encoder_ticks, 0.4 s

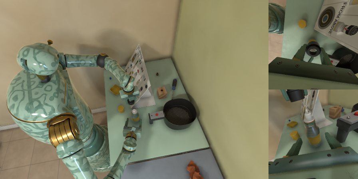R joints 4 57 -40 111 -52 18 -101, 392 -164 77, 50 81 -31, 85 -53 1, 80. L joints 78 -3 -76 85 115 -129 31, 418 -81 193, 1 1 -100, 99 -15 0, 45. Torso joints 344. Base. Camera 276 -597 1071, 19 55 -82, 90 -42 -8
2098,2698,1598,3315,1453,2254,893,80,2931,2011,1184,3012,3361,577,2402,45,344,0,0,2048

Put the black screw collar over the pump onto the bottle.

2098,2699,1598,3316,1454,2254,894,80,2948,1927,1153,2904,3319,647,2594,39,343,0,0,2048
